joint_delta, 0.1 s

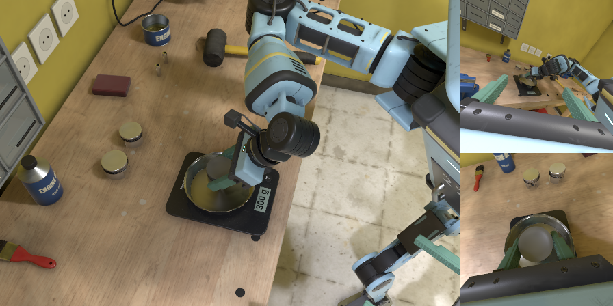R joints 130 61 -102 134 -125 100 111, 479 -337 967, 50 -43 -75, -65 -76 0, 57. L joints 66 30 -20 141 -103 58 15, 391 36 1134, 27 -96 -7, -94 -28 21, 110. Torso joints 386. Camera 704 127 1741, -28 -52 -81, -88 48 -1

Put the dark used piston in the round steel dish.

R477498490493472486506483
